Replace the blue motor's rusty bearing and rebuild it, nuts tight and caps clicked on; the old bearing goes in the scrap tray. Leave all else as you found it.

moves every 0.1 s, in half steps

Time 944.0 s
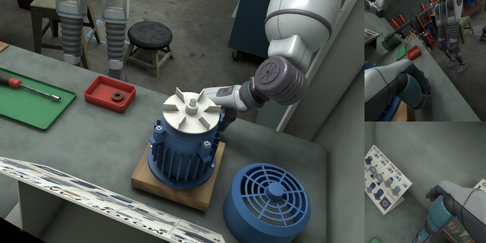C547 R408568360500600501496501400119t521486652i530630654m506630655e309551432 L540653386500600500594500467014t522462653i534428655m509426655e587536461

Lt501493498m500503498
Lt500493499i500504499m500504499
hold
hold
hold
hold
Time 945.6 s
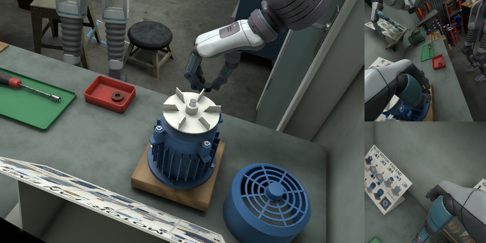C547 R408568360500600501496501400119t521486652i530630654m506630655e309551432 L531611384500600500600500506012t522460653i534428655m509427655e597523478

L444410474500460500500i499505498
L443420462500460500500
L452434443501462502500
L464444422500466503500
L485464410498470501500e478480449
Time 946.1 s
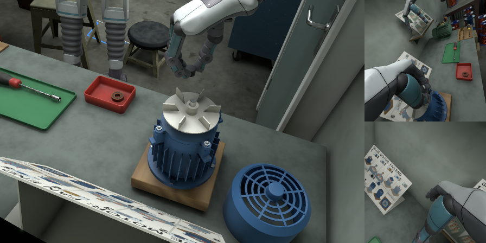C547 R408568360500600501496501400119t521486652i530630654m506630655e309550432 L518592369500600501592500540012t522460653i534428654m509427655e595518474

L505486408497474500500e476482446
L513502426498482501500
L514512451500488500500
L510510476
hold
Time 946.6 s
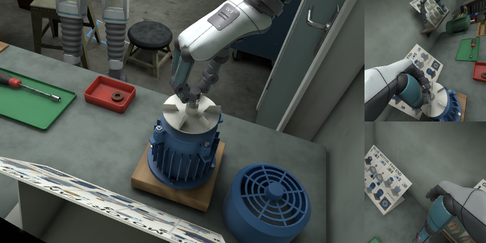C547 R408568360500600501496501400119t521486652i530630654m506630655e309550432 L520592354500600501586500551012t522460653i534428654m509427655e590516464

L501502502497500500500
hold
hold
hold
hold
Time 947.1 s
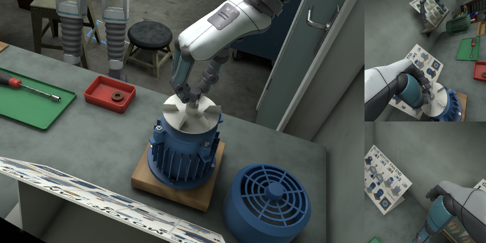C547 R408568360500600501496501400119t521486652i530630654m506630655e309551432 L520592355500600500586500551012t522460653i534428654m509427655e591516465

L499506498
L499514498
L499518498
L500518500
L500510500
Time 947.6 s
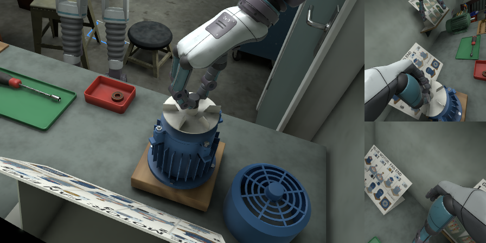C547 R408568360500600501496501400119t521486652i530630654m506630655e309551432 L520596354500600500586500551012t522460653i534428654m509427655e590517464

L500504500
hold
hold
L500504500t501492498i499503499m499505498
L500508500t501493498m499504498
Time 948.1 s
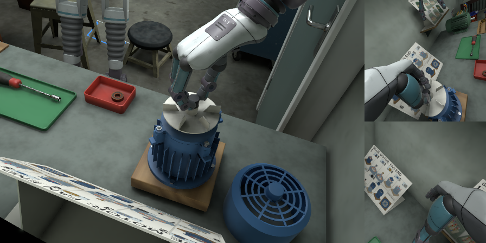C547 R408568360500600501496501400119t521486652i530630654m506630655e309551432 L520597354500600500586500551012t522460653i534428655m509427655e590517464

L500510500t501495498i499502499
L500510500t501495499
Lt500496499i500502500m500502499
hold
Li500501500
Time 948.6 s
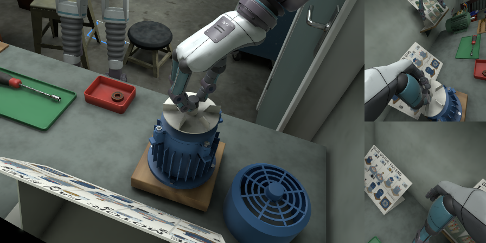C547 R408568360500600501496501400119t521486652i530630654m506630655e309551432 L520598354500600500586500551013t522461653i534428655m509427654e590518464

Lt500496499
hold
Lm500501500
Lt500492498i499503499m500503499
Lt502479493i498510496m500509496
L500506500t504464485i497517493m499517492
L500512500t505456480i496521491m498521490
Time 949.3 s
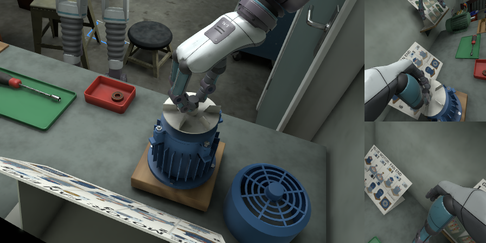C547 R408568360500600501496501400119t521486652i530630654m506630655e309551432 L520598354500600500586500551010t523459652i534430654m509428654e590518464

L500518500t505457480
hold
Lm503516492
Li495520491
hold
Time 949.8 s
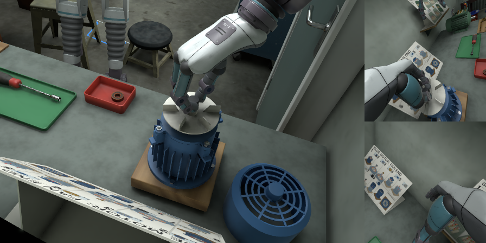C547 R408568360500600501496501400119t521486652i530630654m506630655e309551432 L521599354500600499586501551007t527457652i536429654m508431652e590518464

Lt500460480
L497514502
hold
L497506502t498459480m498515493
L497500502
L496496501
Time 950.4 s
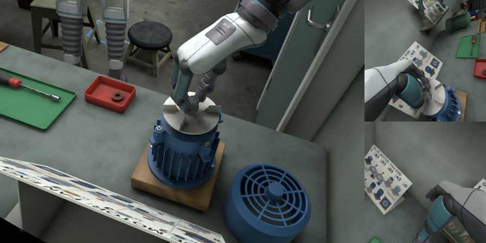C547 R408568360500600501496501400119t521486652i530630654m506630655e309551432 L521598354500600500586500551006t525457652i535429654m506431653e590518464

L497494500
L496494498t499460480m501517491
hold
hold
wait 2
L496498498t498479492i497512495m501509496e498492497
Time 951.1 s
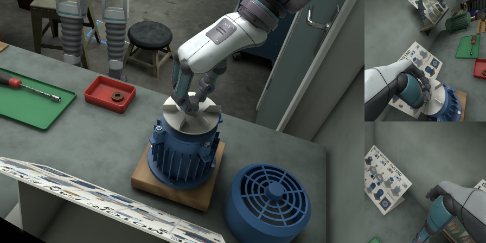C547 R408568360500600501496501400119t521486652i530630654m506630655e309550432 L521598354500600500586500551007t524457652i535429654m506430653e590518464

L496500498t501500500i500501500m500501500
Lt500501500i500499500m500499500
L497502500
Lt499499499i499499500m500498500
Lt499499499m500498500
Lt499502499i500495499m500494500
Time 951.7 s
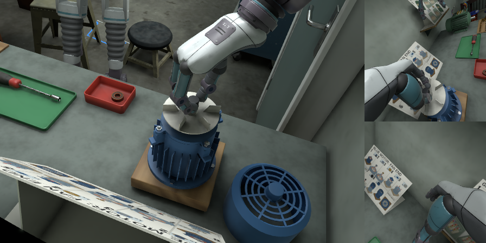C547 R408568360500600501496501400119t521486652i530630654m506630655e309550432 L521598354500600500586500551012t525461652i535426655m506429653e590517463

Lt497507500i500489499m501487501
Lt496508501i499490500m501486502
Lt497505501i499495500m502493501
L500496500t499503501i499498501m502498501
L500478500t500504500i500496500m501497500
